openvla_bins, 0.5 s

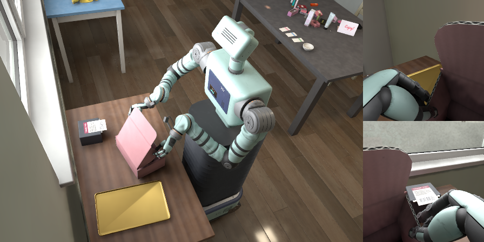R -253 -1 1501, -32 94 9, -92 -33 19, 1, tips 16 31 105, 20 47 107, 3 42 104. L -123 151 1386, -76 44 48, -3 -75 66, 1, tips 15 -31 105, 19 -47 106, 4 -42 105. Base. Camera 1302, 8 -65 -75

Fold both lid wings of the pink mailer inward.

128 127 127 128 128 128 56 127 120 128 129 139 128 128 136 129 127 127 126 128 128 128 51 128 136 129 128 120 128 128 119 129 128 128 128
